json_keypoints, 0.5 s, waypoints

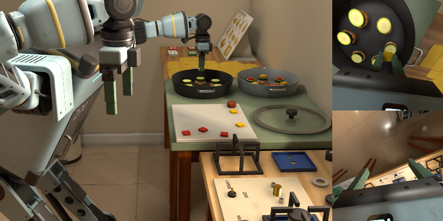R 339 -365 311, 0 0 -100, 0 100 0, 110. L 398 705 90, 0 -1 -100, -25 97 -1, 25. Base. Camera 605 -1213 629, -18 91 -36, 98 19 0
{"right": {"points": [338.4, -365.4, 430.7, 338.5, -430.3, 310.7, 338.5, -300.3, 310.7]}, "left": {"points": [397.8, 705.9, 209.8, 392.1, 726.6, 89.6, 403.3, 682.8, 90.0]}, "base": [0.0, 0.0, 0.000]}

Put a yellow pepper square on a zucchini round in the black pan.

{"right": {"points": [338.6, -365.5, 430.5, 338.7, -430.5, 310.5, 338.7, -300.5, 310.6]}, "left": {"points": [394.6, 714.6, 201.9, 389.1, 735.3, 81.8, 400.1, 692.6, 82.0]}, "base": [-0.3, 0.0, 0.000]}
